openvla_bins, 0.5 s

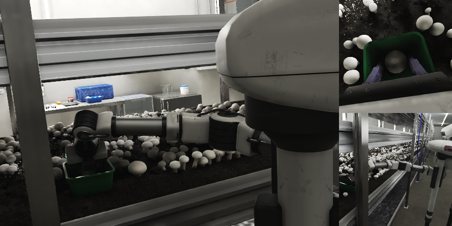R -254 183 1084, -17 67 72, 93 -14 34, 65. Camera 1380, -8 -98 -16

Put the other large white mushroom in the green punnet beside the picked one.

162 87 117 140 93 130 157
